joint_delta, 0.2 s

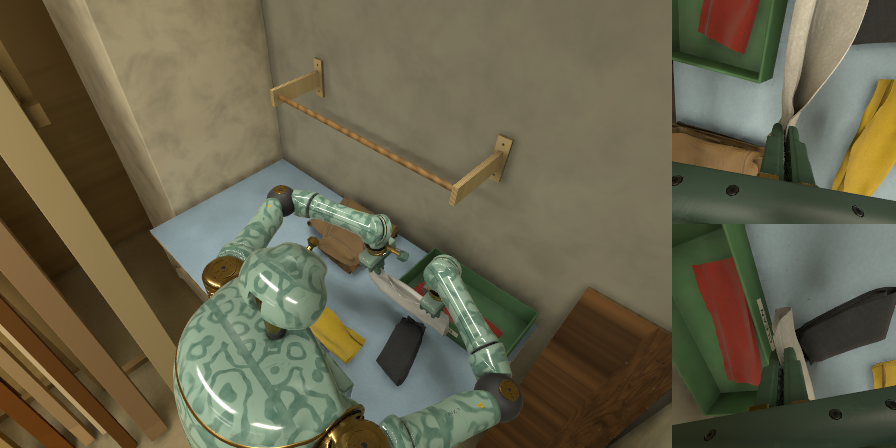R joints 86 20 -77 92 111 -117 14, 515 -56 180, 17 2 -99, -98 -10 -17, 3. L joints 95 38 -90 107 113 -107 18, 490 162 179, 16 3 -99, -98 -10 -17, 4. Torso joints 351. Base. Camera -81 -388 1158, 42 57 -70, 79 -62 -2

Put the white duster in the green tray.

R487535528475470508434498 L496425506418475507485496 B500500500
